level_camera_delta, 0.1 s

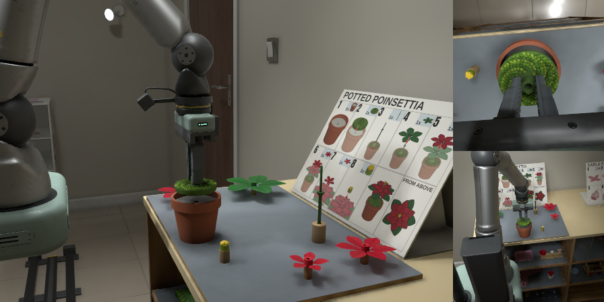R -61 225 798, 0 100 0, -35 0 94, 17. Base. Camera 1178, 0 22 98, 100 1 0

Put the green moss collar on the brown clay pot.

R500509500500500500494
